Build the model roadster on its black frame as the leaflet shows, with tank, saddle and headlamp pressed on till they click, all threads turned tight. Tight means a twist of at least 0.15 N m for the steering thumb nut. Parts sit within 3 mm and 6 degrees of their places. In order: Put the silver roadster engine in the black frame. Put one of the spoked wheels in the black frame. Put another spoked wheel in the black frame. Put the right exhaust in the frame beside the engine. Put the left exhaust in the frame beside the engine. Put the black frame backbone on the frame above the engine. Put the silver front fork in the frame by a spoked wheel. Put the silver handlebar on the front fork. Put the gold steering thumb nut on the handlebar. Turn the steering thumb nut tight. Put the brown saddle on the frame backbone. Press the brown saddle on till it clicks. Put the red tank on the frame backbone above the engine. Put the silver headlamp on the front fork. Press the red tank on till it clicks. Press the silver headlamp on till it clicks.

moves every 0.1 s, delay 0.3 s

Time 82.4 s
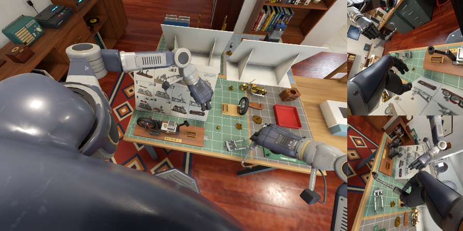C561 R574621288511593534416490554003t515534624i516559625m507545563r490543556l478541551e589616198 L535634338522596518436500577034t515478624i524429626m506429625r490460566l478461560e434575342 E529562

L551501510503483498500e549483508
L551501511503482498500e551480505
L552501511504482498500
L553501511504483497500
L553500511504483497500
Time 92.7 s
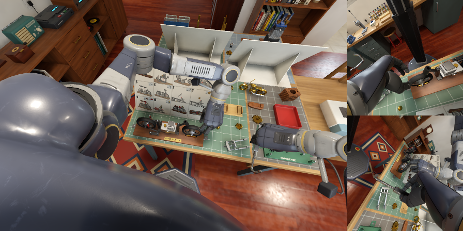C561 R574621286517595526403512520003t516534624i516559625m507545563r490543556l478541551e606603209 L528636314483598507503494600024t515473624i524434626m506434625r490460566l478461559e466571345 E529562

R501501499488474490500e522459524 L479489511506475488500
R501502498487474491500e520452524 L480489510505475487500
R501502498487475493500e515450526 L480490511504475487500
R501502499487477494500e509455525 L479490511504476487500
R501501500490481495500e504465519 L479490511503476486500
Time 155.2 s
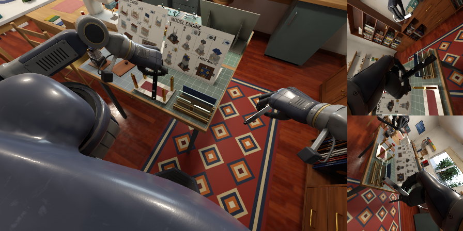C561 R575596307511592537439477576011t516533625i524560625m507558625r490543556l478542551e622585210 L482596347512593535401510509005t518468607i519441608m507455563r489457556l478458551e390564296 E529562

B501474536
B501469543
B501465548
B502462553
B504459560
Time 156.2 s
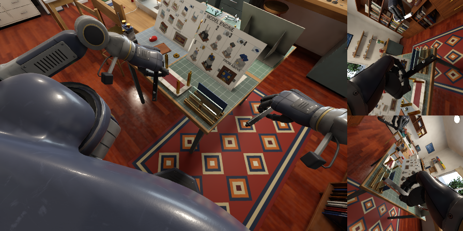C562 R576596303511592537440477576011t516533625i524560625m507558625r490543556l478542551e622586201 L484596343512593534401510509005t518468607i519441608m507455563r489457556l478458551e391563291 E529562

B503444579
B504443581
B505442582
B505440583
B506439582
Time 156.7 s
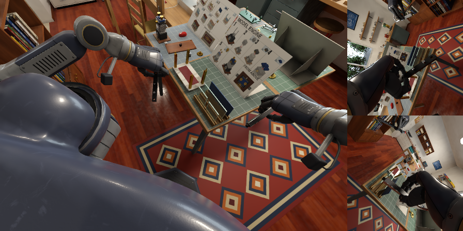C562 R575596304511592537439477576011t516533625i524560625m507558625r490543556l478542551e618586201 L483596344512593535401510509005t518468607i519441608m507455563r489457556l478458551e390563297 E529562

B505440582
B504441582
B504443581
Rt499520493 B504445579
B503446576
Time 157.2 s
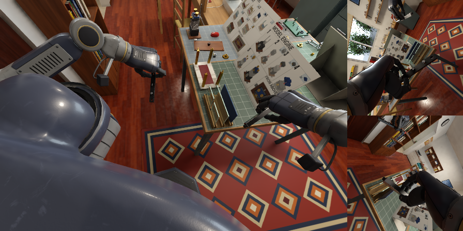C562 R572597303511592537439477576011t516533625i524560625m507558625r490543556l478542551e618585203 L480596343512593535401510509005t518468607i519441608m507455563r489457556l478458551e385565288 E529562

B503448573
B503450570
B503453566
B502456561
B502459556
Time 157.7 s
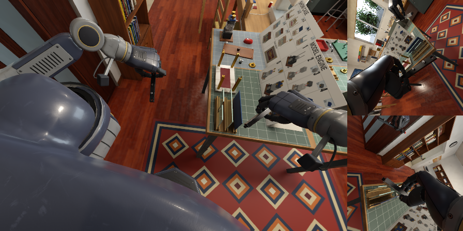C562 R572597303511592537439477576011t515533625i524560625m507558625r490543556l478542551e618585203 L480596343512593535401510509005t518468607i519441608m507455563r489457556l478458551e385565288 E529562

B502463552
B502467546
B501471540
B501475534
B500480529
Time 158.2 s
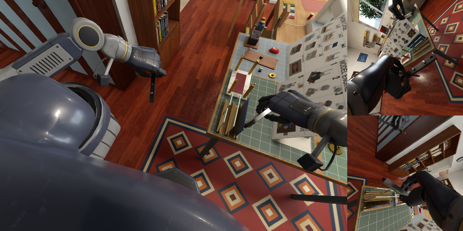C562 R572597303511592537440477576011t515533625i524560625m507558625r490543556l478542551e616585202 L480596343512593535401510509005t518468607i519441608m507455563r489457556l478458551e385565291 E529562

B500485522
B500489515
B500494508
B500497503
B500497500
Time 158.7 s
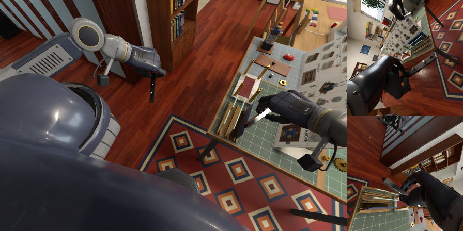C562 R572597303511592537440477576011t515533625i524560625m507558625r490543556l478542551e618585203 L480596343512593535401510509005t518468607i519441608m507455563r489457556l478458551e385565288 E529562

B500494500
B500489500
B500484500
B500480500
B500477500
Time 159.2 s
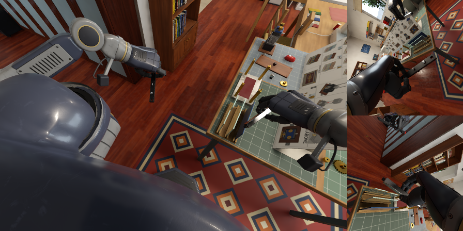C562 R572596303511592537439477576011t515533625i524560625m507558625r490543556l478542551e619585202 L480597343512593534401510509005t518468607i519441608m507455563r489457556l478458551e387565287 E529562

B500473500
B500470500
B500466500
B500462501
B500459501
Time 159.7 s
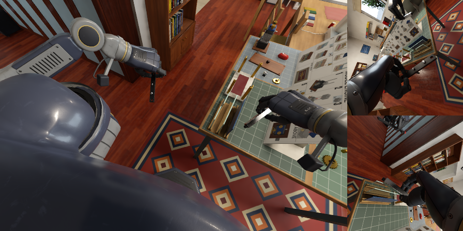C562 R572597303511592537439477576011t515533625i524560625m507558625r490543556l478542551e618585202 L480596343512593534401510509005t518468607i519441608m507455563r489457556l478458551e386565287 E529562

B500456500
B500452500
B500449500
B500447500
B500444500
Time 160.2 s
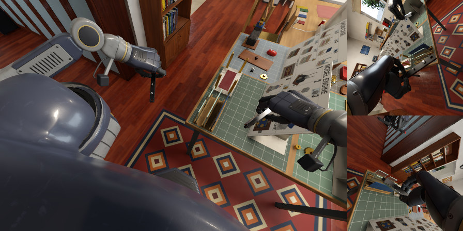C562 R572596303511592537439477576011t515533625i524560625m507558625r490543556l478542551e618585202 L480596343512593534401510509005t518468607i519441608m507455563r489457556l478458551e386565287 E529562

B500441501
B500439501
B500437501
B500435500
B500434500
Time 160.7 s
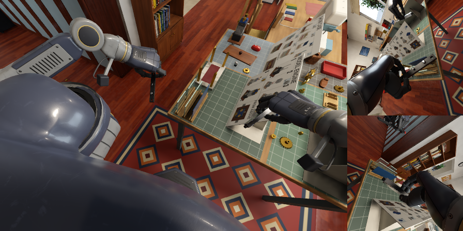C562 R572597303511592537439477576011t515533625i524560625m507558625r490543556l478542551e618585202 L480596343512593534401510509005t518468607i519441608m507455563r489457556l478458551e386565287 E529562

B500432500
B500431501
B500430501
B500429500
B500428500
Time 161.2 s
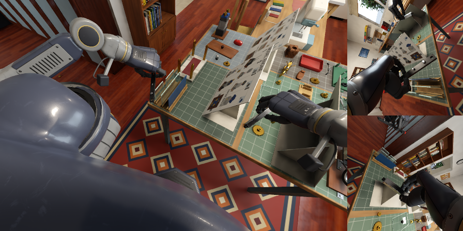C562 R572597303511592537439477576011t515533625i524560625m507558625r490543556l478542551e618585202 L480596343512593534401510509005t518468607i519441608m507455563r489457556l478458551e386565287 E529562

B501428501
B501427501
B500428500
B499428500
B500429501
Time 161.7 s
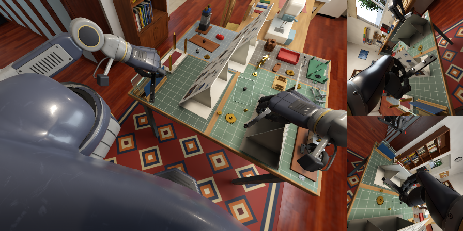C562 R572597303511592537439477576011t515533625i524560625m507558625r490543556l478542551e618585203 L480596343512593534401510509005t518468607i519441608m507455563r489457556l478458551e386565287 E529562

B500430501
B500431500
B500432500
B500433501
B500435501
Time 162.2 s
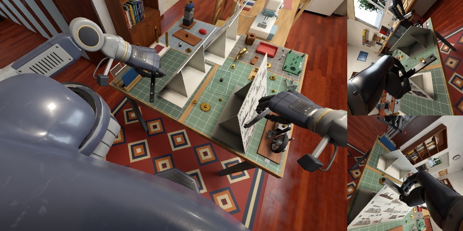C562 R572597303511592537439477576011t515533625i524560625m507558625r490543556l478542551e614585205 L480596343512593535401510509005t518468607i519441608m507455563r489457556l478458551e382565289 E529562

B500437500
B500439500
B500441500
B500444501
B500446501
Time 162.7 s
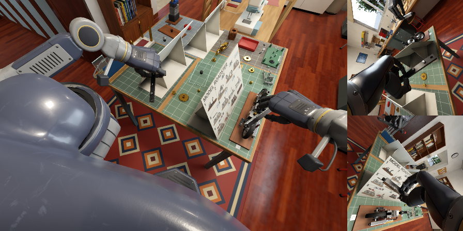C562 R572597303511592537440477576011t515533625i524560625m507558625r490543556l478542551e618585203 L480596343512593535401510509005t518468607i519441608m507455563r489457556l478458551e385565287 E529562

B500449500
B500452500
B500456500
B500459500
B500462500
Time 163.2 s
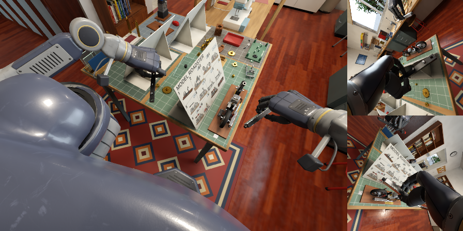C562 R572597303511592537440477576011t515533625i524560625m507558625r490543556l478542551e615585204 L480596343512593535401509509005t518468607i519441608m507455563r489457556l478458551e383565289 E529562

B500465501
B500469501
B500473500
B500477500
B500481500
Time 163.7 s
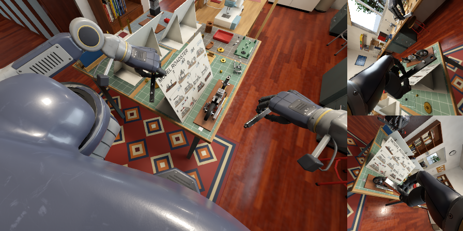C562 R572597303511592537440477576011t515533625i524560625m507558625r490543556l478542551e617585203 L480596343512593535401509509005t518468607i519441608m507455563r489457556l478458551e385565288 E529562

Lt500495498i501509494 B500485500
B500489500
B500493500
B500496500
hold
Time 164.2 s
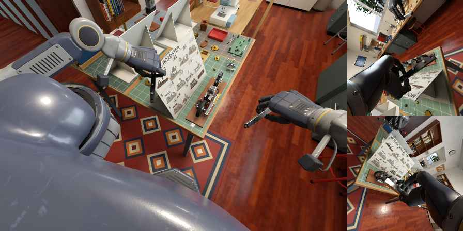C562 R572597303511592537440477576011t515533625i524560625m507558625r490543556l478542551e617585203 L480596343512593535401509509005t519468607i518441608m507455563r489457556l478458551e385565288 E529562

hold
hold
B500498503
Rt501520493m498488494 B500494508
B500489515
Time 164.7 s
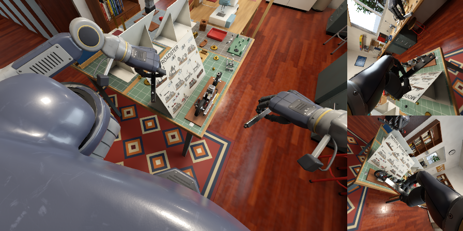C562 R572597303511592537439477576011t515533625i524560625m507558625r490543556l478542551e618585202 L480596343512593534401510509005t519468607i518442608m507455563r489457556l478458551e386565287 E529562

B499484523
B499478530
B500474536
B500470542
B500465548
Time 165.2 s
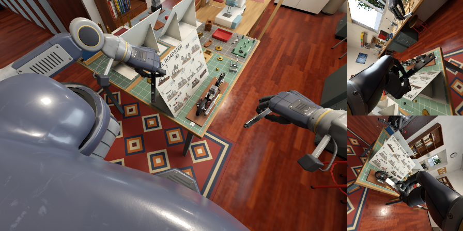C562 R572597303511592537439477576011t516533625i524560625m506558625r490543556l478542551e617585201 L480596343512593534401510509005t519468607i518442608m507455563r489457556l478458551e386565289 E529562

B500461554
B500458559
B500455564
B501451568
B501448572
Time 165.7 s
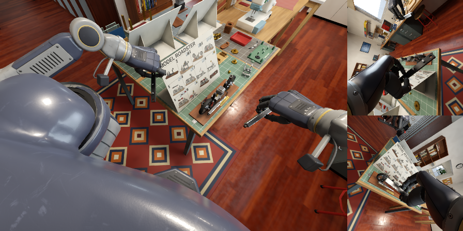C562 R572597303511592537439477576011t516533625i524560625m506558625r490543556l478542551e618585202 L480596343512593534401510509005t519468607i518442608m507455563r489457556l478458551e386565287 E529562

B501446576
B502445578
B502443580
B501442581
B502442583
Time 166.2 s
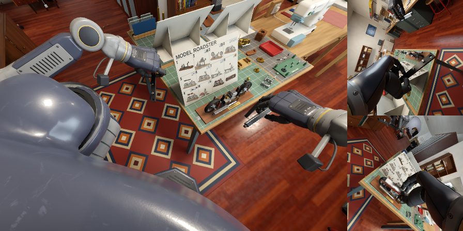C561 R572596304511592538440476576011t516533625i524560625m506558625r490543556l478542551e618585208 L480595344512593535401509509005t519468607i518442608m507455563r489457556l478458551e385565292 E529562

B502441583
B502441582
B501442581
B501444580
B501445578
